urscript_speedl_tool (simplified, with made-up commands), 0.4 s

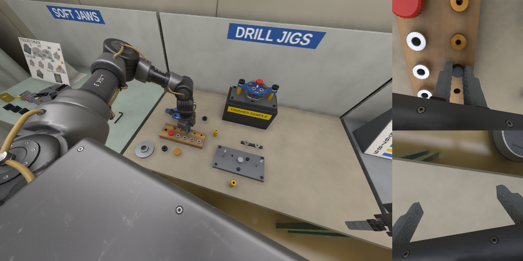R 534 492 4, 0 100 0, -100 0 -7, 110. L -49 621 451, 0 100 0, 49 0 87, 17. Base. Head 27 54. Camera 662, 0 81 59, 100 0 0

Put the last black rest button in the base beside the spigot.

right: speedl(in_tool([0.000, 0.000, 0.000, 0.00, 0.00, 0.00]), a=5)
right: rq_move(0)
left: speedl(in_tool([-0.015, 0.000, -0.069, 0.00, 0.00, 0.00]), a=5)
left: rq_move(255)
set_base([0.000, 0.000, 0.000])
set_head([0.00, 0.00])
